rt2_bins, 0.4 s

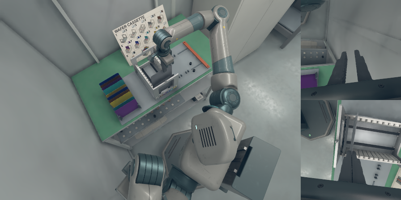R 445 -294 1111, 0 0 -100, 91 -42 0, 0. L 248 286 1304, 24 37 -90, 6 92 39, 20. Base. Camera 147 148 1948, 29 -25 -92, -83 -54 -12

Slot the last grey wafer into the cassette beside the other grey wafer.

0 128 128 82 128 128 128 255 128 128 128 128 128 128 215 128 128 128
